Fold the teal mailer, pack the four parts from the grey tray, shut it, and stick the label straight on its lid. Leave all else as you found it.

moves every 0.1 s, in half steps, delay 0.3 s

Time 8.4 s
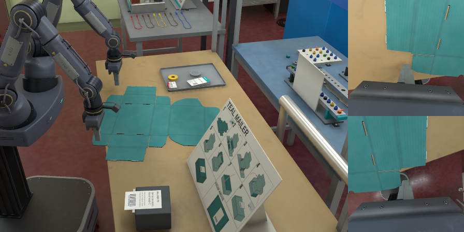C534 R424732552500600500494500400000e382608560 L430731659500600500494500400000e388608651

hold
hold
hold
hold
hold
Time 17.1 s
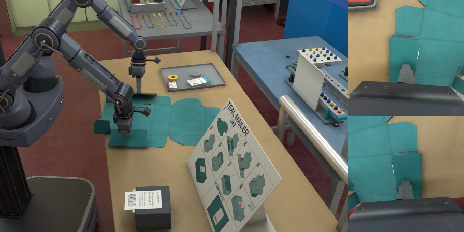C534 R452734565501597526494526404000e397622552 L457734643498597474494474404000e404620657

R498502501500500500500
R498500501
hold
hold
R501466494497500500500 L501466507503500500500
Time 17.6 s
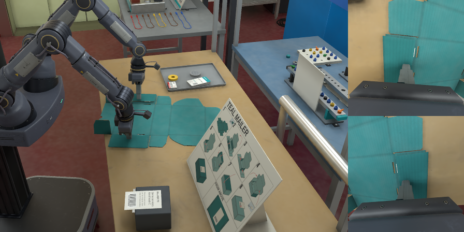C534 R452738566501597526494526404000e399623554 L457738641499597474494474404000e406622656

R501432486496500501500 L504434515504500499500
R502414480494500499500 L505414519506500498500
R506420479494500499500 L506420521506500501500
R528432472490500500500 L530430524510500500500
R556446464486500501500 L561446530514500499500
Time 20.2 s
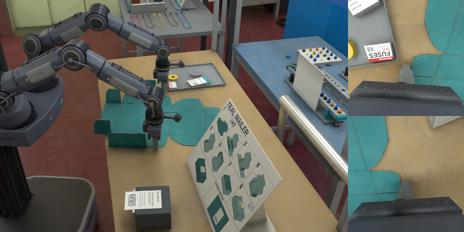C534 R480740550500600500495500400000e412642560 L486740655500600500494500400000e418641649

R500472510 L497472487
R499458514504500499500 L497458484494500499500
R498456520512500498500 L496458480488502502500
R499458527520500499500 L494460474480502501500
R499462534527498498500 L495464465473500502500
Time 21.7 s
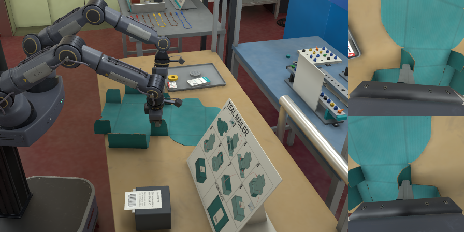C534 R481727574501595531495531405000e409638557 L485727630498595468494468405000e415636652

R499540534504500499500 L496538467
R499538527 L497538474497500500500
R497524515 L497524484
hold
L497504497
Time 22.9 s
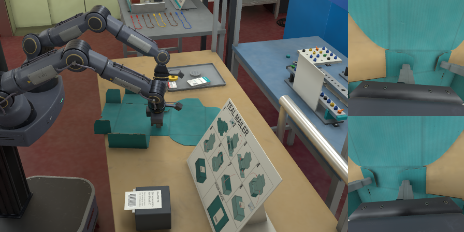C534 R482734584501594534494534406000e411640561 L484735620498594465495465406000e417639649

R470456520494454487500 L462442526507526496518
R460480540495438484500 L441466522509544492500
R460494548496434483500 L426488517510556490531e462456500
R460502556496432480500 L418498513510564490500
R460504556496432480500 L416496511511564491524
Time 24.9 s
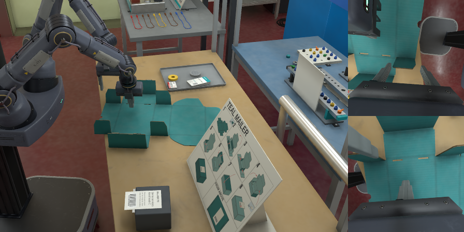C534 R451732616501597524600500495000e400624570 L427723636500600500400500506080e382604659

hold
hold
hold
R498516504 L498508501
R499532508 L500518500e513508484
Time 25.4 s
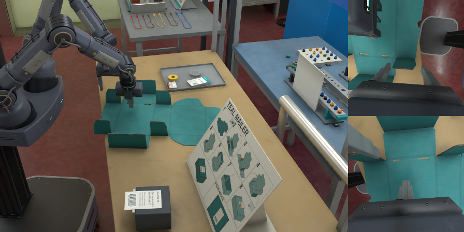C534 R451732616501597524600500494000e400624569 L427723636500600500400500506083e383604659

R499536511 L501522502
R498530507 L502520499
R497526503 L500520500
R496520498 L503518500
R496520498 L516512500
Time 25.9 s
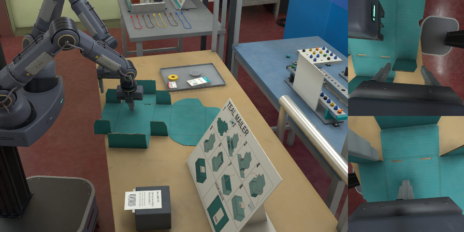C534 R451739618501597524600500494000e403628572 L428728636500600500400500506083e385606657

L530502499
L534484498
L536468497
R493520498 L542462497
L546466496
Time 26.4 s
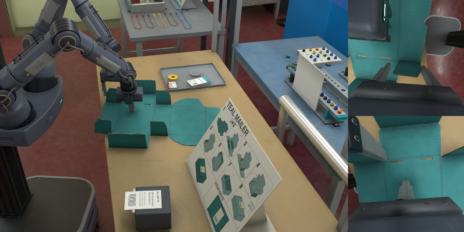C534 R451740618502597524600500494000e403629572 L431730636499600500400499506084e389608656

L553472495
L556478496
L557488497
L557496497
L556506496
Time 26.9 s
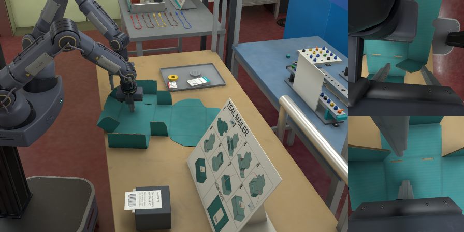C534 R451740618502597524600499494000e403629572 L441721636498600500400498506084e390608657

L554514497
L550524498500500497500
L543528499
L523522499
L506514501
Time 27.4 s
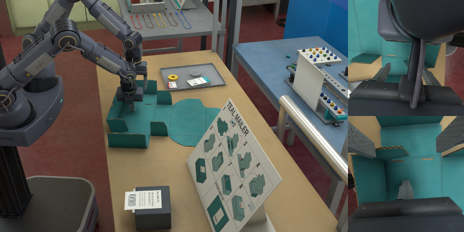C534 R451740618502597524600499494000e403629572 L457722635498600500400498506083e399615655

hold
hold
R490476488500502503513
R489430478500502503526
R495394475
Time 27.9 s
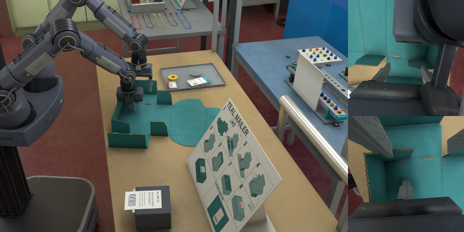C534 R451740618502597524600499494000e403629572 L459723634497600500400497506083e402618655

R488396479500500500530e450442479
R457422486e443444484
R429458496
R433502506
R455536514
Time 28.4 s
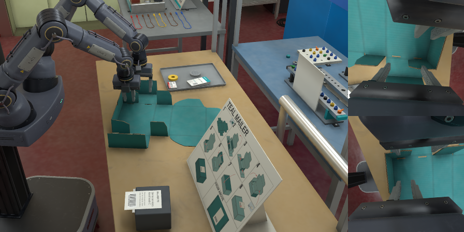C534 R449720613502597524600499493030e394618566 L459723634497600500400497506084e401618655

R479556515
R491558515
R499538508500502500500
hold
hold
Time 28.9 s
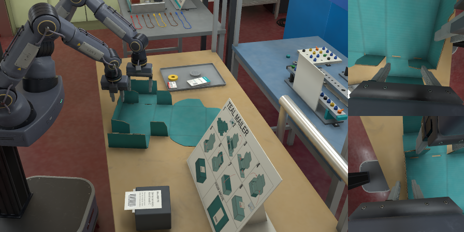C534 R437725615502597524600500493030e389613566 L459723634497600500400497506084e401618655

R498498501500500500470
hold
hold
hold
hold
hold
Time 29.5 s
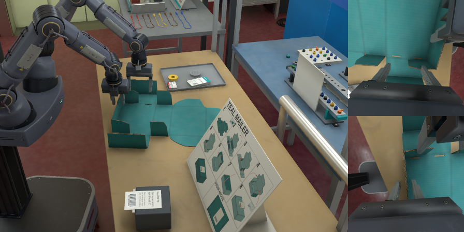C534 R437728616502597524600500492023e391616568 L459723634497600500400497506083e401618655

L501506502
L504478502
L511450501501502494500e480482501
L543452496501504494500e504502492
L579476492e540538486
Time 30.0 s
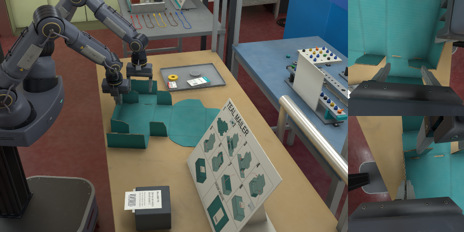C534 R437728616501597524600501492003e392616568 L459723635497600500400497506083e401618655

L601496495e563566482
L601504495e564580481
L581516495
L559528496
L529522497
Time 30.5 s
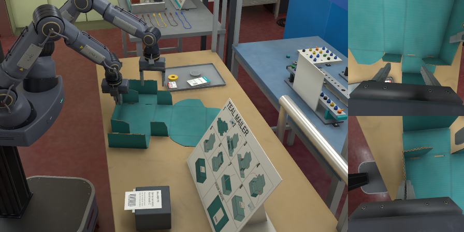C534 R437728616502597524600500492003e391615568 L477716634499600501400499508083e406623653

hold
hold
hold
L498500501
hold
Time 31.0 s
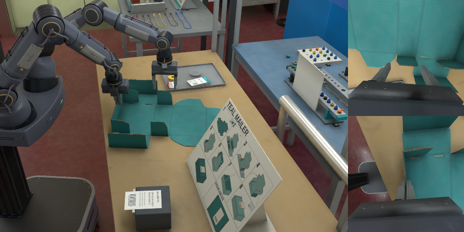C534 R437728616502597524600499492003e391615568 L488720633500600500400500508083e416636650

R497502500 L498500501
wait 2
R496504498 L497528500
R496506498 L494554499
R497508500 L486554499
R497510500 L477532498499498498500
L469502500
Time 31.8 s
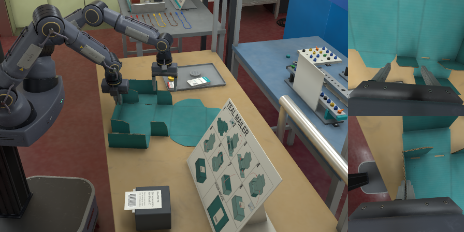C534 R437728616503597524600499492003e391615568 L488726633500600501400500508083e417638650

R496512498 L464480503
L454470504
L448468503
R502512499 L443470503
L438478504
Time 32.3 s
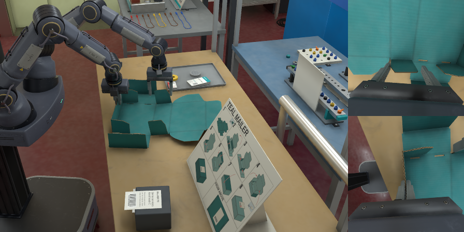C534 R436728616502597524600500493003e391615568 L482727633502600500400502507084e414634651

L437486505
L435496506
L435508506
L440516505501500507493
L455522505
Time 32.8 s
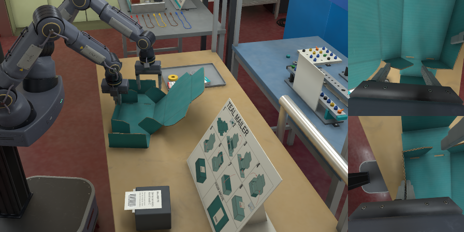C534 R436728616501597525600501493003e392616568 L469720634503600500400503507084e405621654

L476524502501500507488
L488528502
L491530502501500507488e511512488
L493532504
L494532502
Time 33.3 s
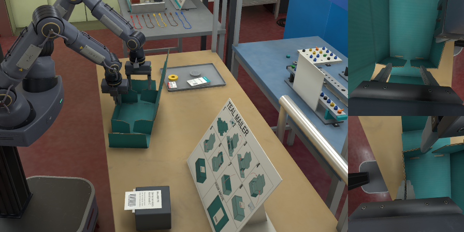C534 R436728616501597524600500493003e392616568 L459721635502600499400502507070e399616655

hold
hold
hold
R503502500500500500500
hold
L500530503
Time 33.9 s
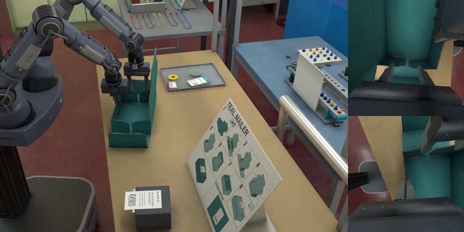C534 R436728616502597524600500493003e392616568 L458722635502600499400502507062e399616654

L500530503501500504500
R503500500500500500500
hold
hold
hold
hold
hold
hold
hold
R502500499500500500513
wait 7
R501500502
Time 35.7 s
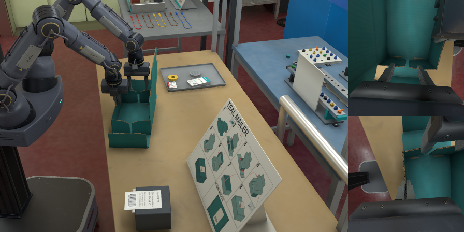C534 R436728616502597525600500494003e392616568 L458722635502600499400502507062e399615654

hold
R500498500500500500516
R502472490498502501500
R504442479498506501518
R508434462500518503500
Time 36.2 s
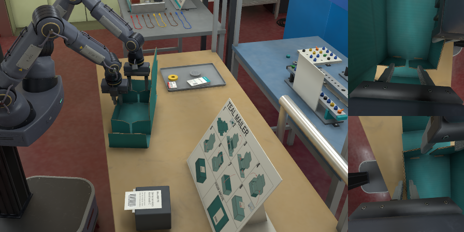C534 R436728616502597525600500494022e392616568 L458722635502600499400502507063e399615654

R514446445498536507514
R522466425497554513500
R525484417499566514512
R529494412497574515500
R530494411497576515512
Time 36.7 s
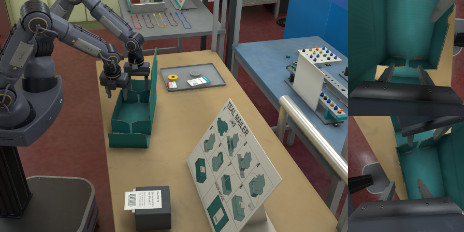C534 R439714604503597523595504469060e383609562 L458722635502600499400502507063e399616654

R529496412497574515500
R527496413497574515512
R527496413496574514500
R527496413496574514512e512508506
R529496412497574515500
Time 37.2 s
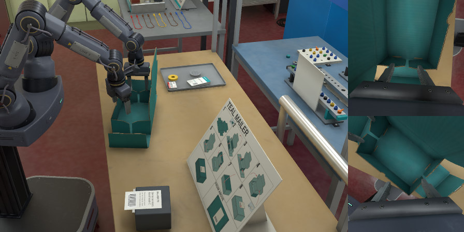C534 R445713582503598519559513420091e382608559 L458722635502600499400502507063e399615654

R527494416497570515500
R517496445498546510500
R508500478
hold
hold
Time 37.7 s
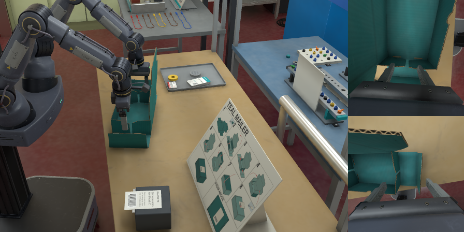C534 R452711560501599514496514401108e386611558 L458722635502600499400502507063e399615654

hold
hold
R503500503
R504500505
hold
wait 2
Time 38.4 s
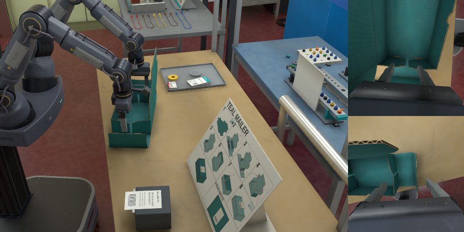C534 R452711559501599514493514401108e387612558 L458722635502600499400502507063e399615654

R503528500
R503554503498500501500
R503560516496500501500 L498530501
R503548526493498501500
R502548524493498501500
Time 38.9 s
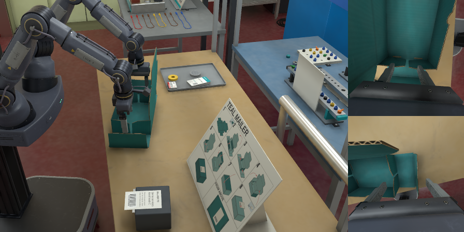C534 R453715559501599514493514401108e387612558 L458722635502600499400502507063e399615654

R503556516494500499500
R502562509494502499500
R501564504496500501500
R500554503
R500542503 L497530500
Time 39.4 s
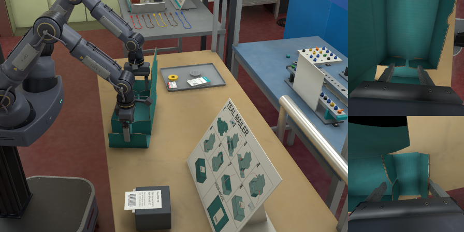C534 R453731564500600508493508401108e396620564 L458722635502600500400502507063e399615654

R502524512499500498500
R502506519500500500500
R502486519510500500500
R503468513522500498500
R503456513530500499500
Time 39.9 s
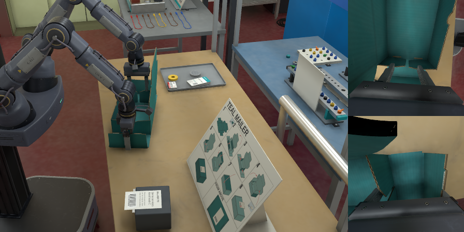C534 R453740565500600506494506400109e400624566 L458722635502600500400502507062e399615654

R501454514534500498500
R501452517534500498500e480486444
R502452522534498498500
R503452529534498498500 L497530503
R503456536536500497500
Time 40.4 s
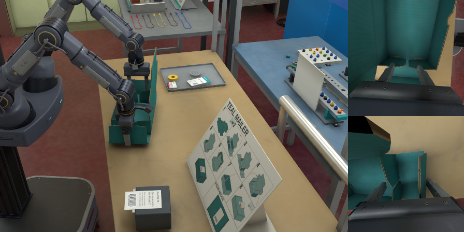C534 R453730567502596528493528404110e396620553 L458722634502600500400502507062e399615654

R505464547532500498500
R504474559529498497500
R504482569530498499500
R502488566530498499470
R500496551523498499500
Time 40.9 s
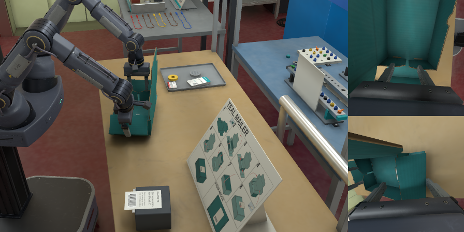C534 R454720571503588548494548413110e392619545 L458722634502600500400502507063e399616654

R498502535516498500500
hold
hold
hold
hold
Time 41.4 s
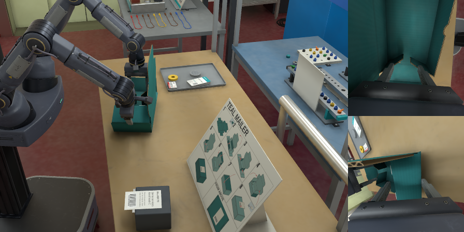C534 R455716579504581558495558419079e392619543 L459723635501600500400501507066e400616654

R497516515
hold
hold
R498508507
R499504496506498501510
R498510478503498500500
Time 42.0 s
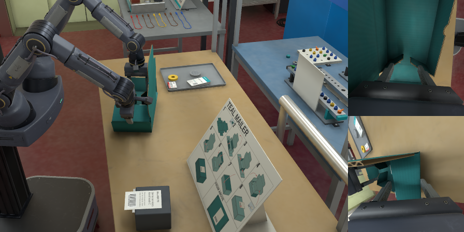C534 R455716579504581559495559419079e392619543 L459723635501600500400501507066e400616654

R498520463499500498519
R498536460492500499500
R496548467487500500520
R498556481486500501500
R498552494487500500500
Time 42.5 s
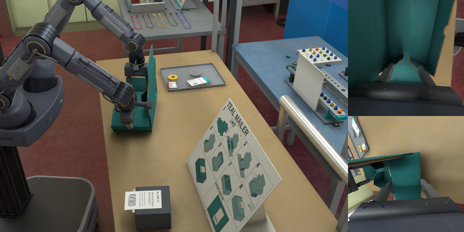C534 R455719573503581558495558419082e393621540 L459723635501600500400501507066e399616654

R500530503492500499500
R500512503
hold
hold
R498498501
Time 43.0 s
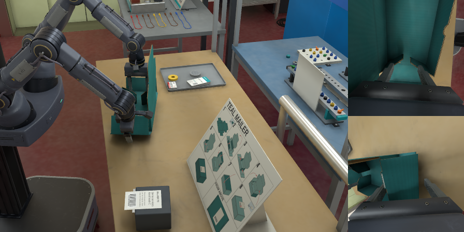C534 R454730570503587550495550413100e397625542 L459723635501600500400501507066e399616654

hold
R498496510
R499488524
R498478533504498499500
R498468530510498500500
R499464527514500499500
R500462528516500500500
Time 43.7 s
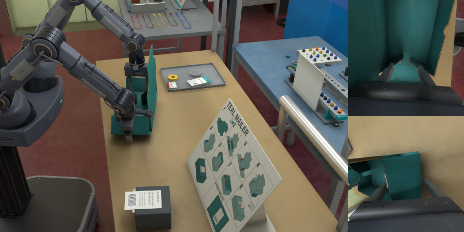C534 R454728573503587550495550414100e396623543 L459723635501600500400501507066e399616654

R501466530513500500500
R501470533510500500500
R501478536507500499480
R500488538
R501496530e504498517
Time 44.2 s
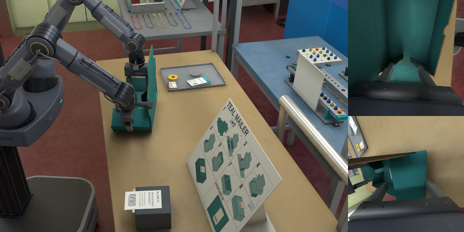C534 R454720579503581559496559419100e394621542 L459723635501600500400501507066e399616654

R500500518
hold
hold
hold
hold
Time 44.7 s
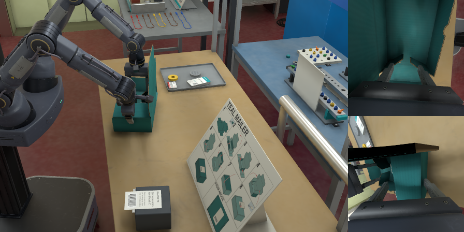C534 R455718586503580561496561421083e394620544 L459723635501600500400501507066e399616654

hold
R501508504489502496490
R503518503475504492481
R504520502468506490500
R505522496467506491479
R505522496467504491500
R506518501466504489486
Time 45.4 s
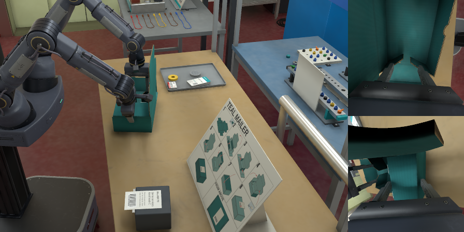C534 R455720586507586551496551414080e393618550 L459723635501600500400501507066e399616654

R505516503466504489500
R505518503467504488497
R507528502470502486500
R510536500474502480493
R512544496475502476500
